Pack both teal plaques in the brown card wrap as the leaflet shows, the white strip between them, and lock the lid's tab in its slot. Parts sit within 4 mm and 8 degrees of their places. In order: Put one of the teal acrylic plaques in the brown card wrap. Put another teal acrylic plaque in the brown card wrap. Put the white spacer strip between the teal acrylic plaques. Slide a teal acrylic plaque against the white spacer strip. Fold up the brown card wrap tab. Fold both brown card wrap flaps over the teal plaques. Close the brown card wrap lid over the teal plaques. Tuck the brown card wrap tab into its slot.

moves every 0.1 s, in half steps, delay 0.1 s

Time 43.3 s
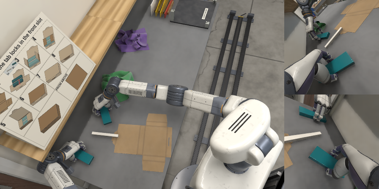C560 R426781386500600500406500467041t515520624i523576625m506576625r491540559l479540553e528733380 L397781325500600500454500411041t515480624i524424625m506424625r490460558l479461553e441720251

R502464499t500517497i499491499l500501498 L500462500t501484497
R510448500t500516497r499501498 L508446501500496500500i499509499m500509498r499499499l500499499
R527448499500496500500m500491498r499501499l500501499 L520446503500488500500
R556462498500490500500i500492499 L536464505500478500500t501482496r500499499l500499499
R582480496500486500500t501519496i500491498m500491497r500502499 L554480509500468500500t501481496i499509498r500498499e501486429
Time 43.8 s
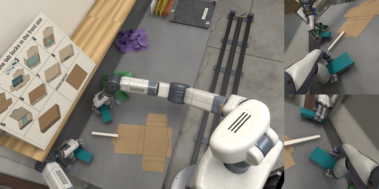C560 R429772386500600500406500465042t515519624i523576626m506576625r490541557l478541551e530733383 L399772325500600500458500409042t515481625i523424626m506424625r490459557l478459551e440717247

R605494496500482500500t502520496m500490497 L567496512500460500500i499510498m500509497e506486422
R616498495500480500500 L574498514500456500500t502479495m500510497e508486428
R621498494499480498500t502521495i499491498 L575500513502456499500t502478495i499511498m500511497e508484441
R621500494497480500500t502522495i499490498m499489497 L575502513502456499500t502477495
R621502494499478498500t502523495 L574502512502456499500
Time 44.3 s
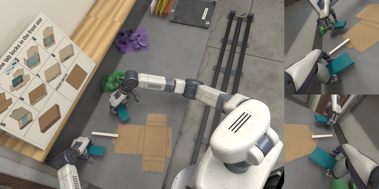C560 R457771384499600501413500451042t515519624i524575625m506575625r490543556l478542551e554747397 L416771328500600500493500400041t515481624i523425625m507425625r490457556l478459551e442713229

R619502495499478498500t502524494i499489498m500488497 L574500514500456500500
R619500495499480498500 L574500514500456500500
R619500495499480498500 L574500514502456499500
R619500495499480498500 L572502513502456499500
R618500493499478498500e603498523 L572502513499456498500
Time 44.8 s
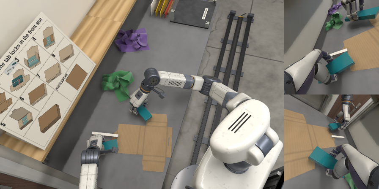C560 R485771383499600501422500437041t515519624i524575625m507576625r490543556l478542551e577752403 L434772331500600500528500404041t515481624i523425625m507425625r490457556l478459551e442711226

R596500495499482498500 L574502514499456498500
R553500497 L572500516500456500500
L572502516500456500500
L571502514500456500500
L571500514500456500500
